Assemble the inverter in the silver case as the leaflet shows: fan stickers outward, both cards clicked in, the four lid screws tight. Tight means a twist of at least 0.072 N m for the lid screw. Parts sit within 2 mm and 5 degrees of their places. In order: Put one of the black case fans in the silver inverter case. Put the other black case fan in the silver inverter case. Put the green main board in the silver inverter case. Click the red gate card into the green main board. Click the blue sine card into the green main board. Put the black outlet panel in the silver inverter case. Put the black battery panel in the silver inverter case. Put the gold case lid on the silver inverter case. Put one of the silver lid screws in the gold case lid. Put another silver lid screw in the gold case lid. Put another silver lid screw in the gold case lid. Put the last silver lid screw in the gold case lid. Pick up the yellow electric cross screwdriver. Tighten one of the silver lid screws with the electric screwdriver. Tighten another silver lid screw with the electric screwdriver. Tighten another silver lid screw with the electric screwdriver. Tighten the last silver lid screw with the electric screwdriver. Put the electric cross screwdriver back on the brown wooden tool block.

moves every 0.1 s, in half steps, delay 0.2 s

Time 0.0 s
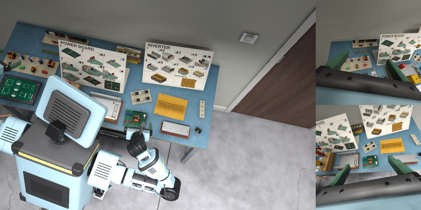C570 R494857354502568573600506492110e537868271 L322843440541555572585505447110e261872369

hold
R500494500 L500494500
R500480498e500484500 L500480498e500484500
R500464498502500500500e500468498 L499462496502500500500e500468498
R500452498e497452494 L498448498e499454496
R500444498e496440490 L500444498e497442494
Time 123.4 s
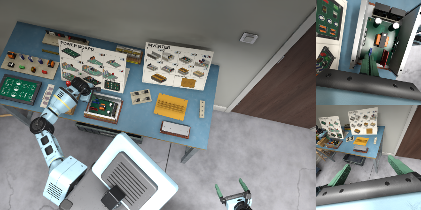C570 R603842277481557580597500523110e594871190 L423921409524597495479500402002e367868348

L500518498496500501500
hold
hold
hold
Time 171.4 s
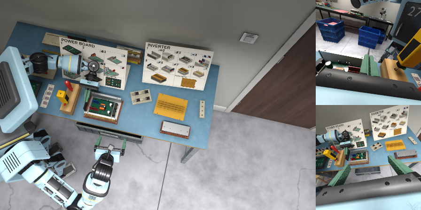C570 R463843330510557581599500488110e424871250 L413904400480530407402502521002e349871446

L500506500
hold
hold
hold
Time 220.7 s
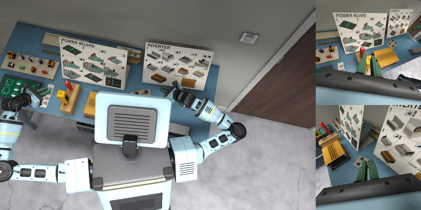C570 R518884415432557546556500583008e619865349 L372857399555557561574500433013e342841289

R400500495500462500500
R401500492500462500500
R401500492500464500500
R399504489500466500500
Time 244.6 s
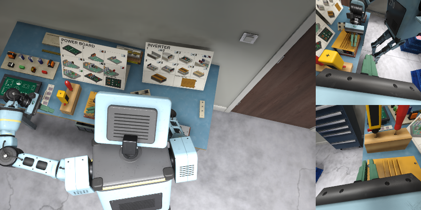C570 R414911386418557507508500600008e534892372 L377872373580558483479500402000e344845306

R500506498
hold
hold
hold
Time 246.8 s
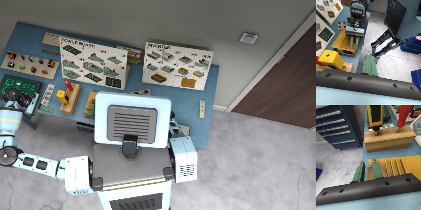C570 R413915386418557507508500600021e534894371 L377872373580558483479500402000e344845306

R515448508500502500500
R533430515500506500500
R550420522500510500500e538470530
R561422526500510500500 Le500494500
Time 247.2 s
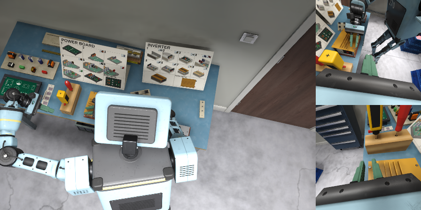C570 R415906387418557508509500600021e536890374 L377872373580558483479500402000e344845306

R568420531500512500500
R570418531500512500500
R570422529498512498500
R568422529498512500500
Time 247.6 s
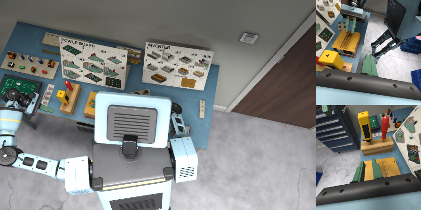C570 R429889393419557515518500598021e547883380 L377872373580558483479500402000e344844306

R568420531500512500500
R570420531500512500500
R568420529500512500500
R568420529500512500500
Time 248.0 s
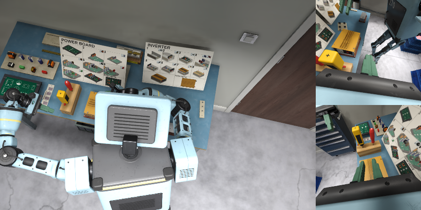C570 R444871400421557522527500596021e557875384 L377872373580558483479500402000e344844306

R570420529500512500500
R570422529500512500500
R570420531500512498500
R572422528500512498500
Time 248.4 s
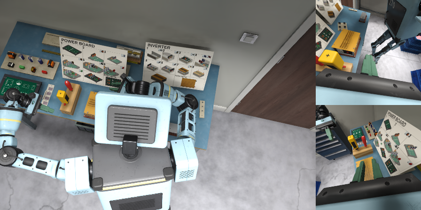C570 R460854407423557529536500593021e566865386 L377872373580558483479500402000e344844306

R581436523500512500500
R592454519500512500500
R603474511500512500500
R608492504500512500500
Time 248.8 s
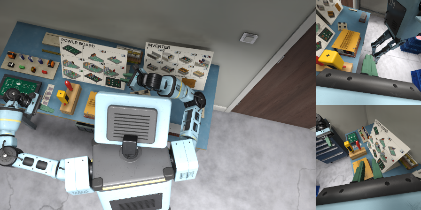C570 R477838412427557536544500590021e577857385 L377872373580558483479500402000e344844306

R608500502500514500500
R610500502500514500500
R609500500500512500500
R609500500500510498500
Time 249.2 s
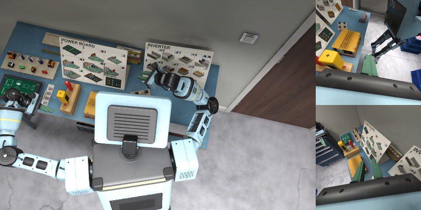C570 R500836414430557544553500585021e596858376 L377872373580558483479500402000e344844306

R610502502500512498500
R609504500500512500500
R607518496500512500500
R598532492500514500500
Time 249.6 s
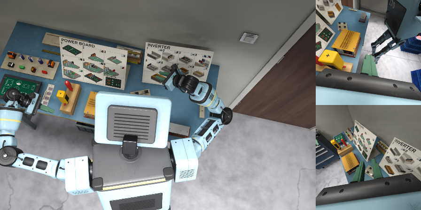C570 R528836414435557550561500579021e613858360 L377872373580558483479500402000e344844306

R573542490500512498500e566474396
R547544488500508498500e558448397
R534546488500506500500e547412393
R534548486500506500500e534380389
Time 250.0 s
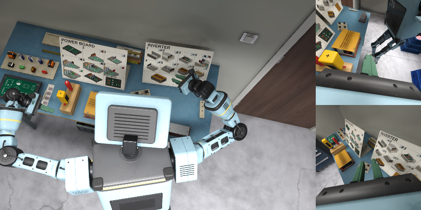C570 R543844412440557555568500574021e628852338 L377872373580558483479500402000e344844306

R536550484500506500500e514372400
R540554485500506500500e499400421
R544558484500508500500
R554574481500510500500
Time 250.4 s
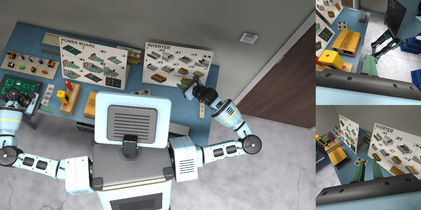C570 R551854409442557558571500570021e632827316 L377872373580558483479500402000e344844306

R563582477500512500500
R565586475500512500500
R563586475500512500500
R563584477498512500500
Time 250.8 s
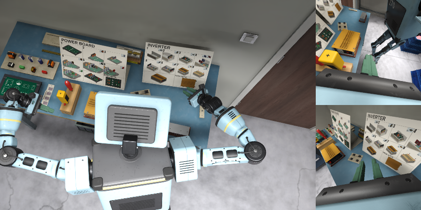C570 R564871405447557563577500564021e630819305 L377872373580558483479500402000e344844306

R565586477498512500500
R565586475500512498500
R563586475500512498500
R563584475500512500500
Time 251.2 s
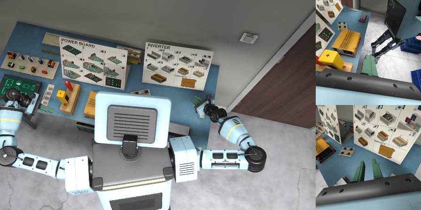C570 R578890400453557568582500557021e631824299 L377872373580558483479500402000e344844306

R563582475498512500500
R563584475498512500500e501558467
R559580476500512500500e497556472
R549568479500510498500e495552472
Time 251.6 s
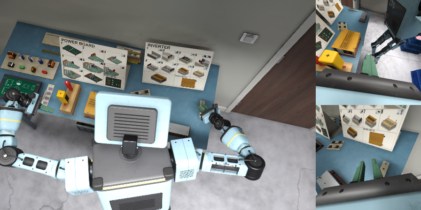C570 R593910394461557572588500548021e632838291 L377872373580558483479500402000e344844306

R534548484500506498500e494542479
R517524491
hold
hold
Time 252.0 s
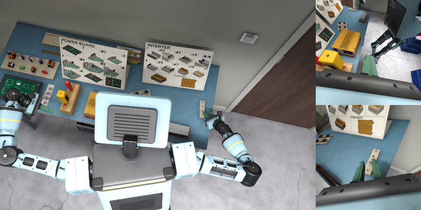C570 R601921391465557574590500543021e631847286 L377872373580558483479500402000e344844306

hold
hold
hold
hold
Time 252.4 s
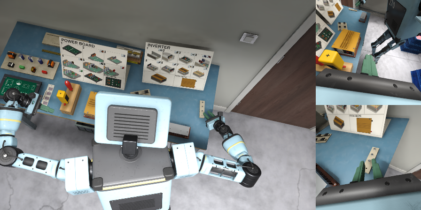C570 R601921391465557574590500543021e631847286 L377872373580558483479500402000e344844306

R490512522
R480526540
R481532542
R487534531
R494528515
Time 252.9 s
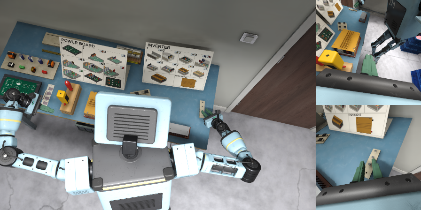C570 R598925397464557574590500544021e633849295 L377872373580558483479500402000e344844306

R498520502
R500512498
hold
hold
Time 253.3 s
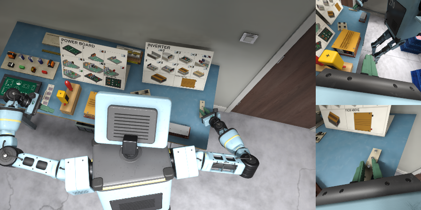C570 R597930399465557574590500543021e633853298 L377872373580558483479500402000e344844306

hold
R500500500500500500479
hold
hold
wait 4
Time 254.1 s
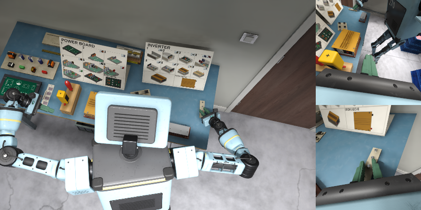C570 R597930399465557574590499543008e633853298 L377872373580558483479500402000e344844306

hold
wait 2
R500492500
R500480500
R495462507
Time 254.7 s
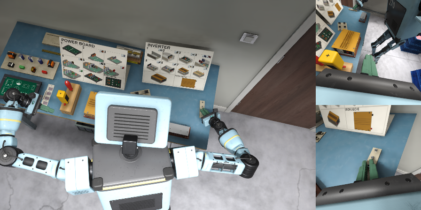C570 R597930399465557574590499543008e633853298 L377872373580558483479500402000e344844306

R485444517500496500500
R474436527498492500500e505448528
R468440536498490500500e502458536
R464440541500490500500e499460545
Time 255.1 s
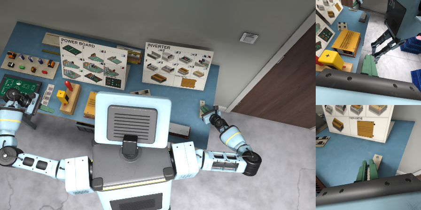C570 R594919402463558573589500546008e634843302 L377872373580558483479500402000e344844306

R462442541500490502500e499464541
R461438543500488502500
R459434545502488500500
R458426550502488500500
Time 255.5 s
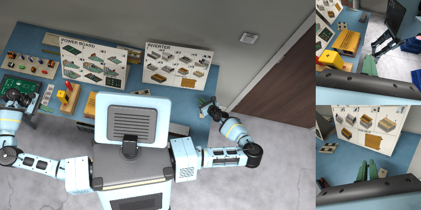C570 R586906411456558569585500553008e634836310 L377872373580558483479500402000e344845306

R452424551500486500500
R442426552500484500500
R431436548500484500500
R415458535502484500500
